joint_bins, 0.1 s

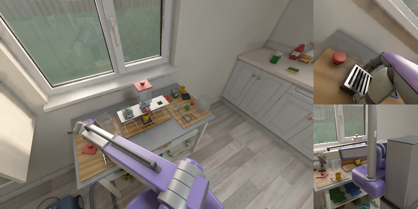R joints -22 76 184 -36 -47 61, 778 223 43, 10 1 -99, 93 -35 9, 64, tips 15 8 122, 23 87 123, 6 87 123, -9 32 78, -18 32 70. Torso joints 691. Base. Camera 23 125 874, 58 -41 -71, -58 -82 0

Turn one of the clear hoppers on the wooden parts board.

128 128 130 128 128 127 177 128 128 128 128 128 128 128 128 128 128 128 128 128 128 128 128 128 128 128
